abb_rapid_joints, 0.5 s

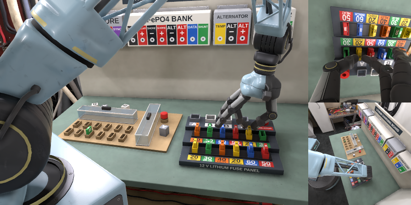R joints 27 46 28 99 -19 46 -114, 726 -60 93, -7 11 -99, -52 84 13, 7, tips 0 -14 173, 30 100 174, 0 16 176, -30 94 176. Torso joints 496. Camera -12 -388 527, 63 66 -41, 70 -71 -6
MoveAbsJ [27.5,45.5,27.9,98.8,-19.3,45.7,-113.8], vmax, fine, tool0;
g_MoveTo 6.9;
Set_thumb [0.0,-14.2,173.3];
Set_index [30.3,100.4,174.4];
Set_middle [0.0,16.0,176.2];
Set_ring [-30.3,94.0,176.5];
Set_torso [495.8];

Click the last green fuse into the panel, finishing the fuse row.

MoveAbsJ [23.4,39.1,29.2,108.0,-17.9,41.8,-106.7], vmax, fine, tool0;
g_MoveTo 14.6;
Set_thumb [0.0,-19.5,175.1];
Set_index [30.3,117.5,163.0];
Set_middle [0.0,17.5,177.2];
Set_ring [-30.3,120.6,160.3];
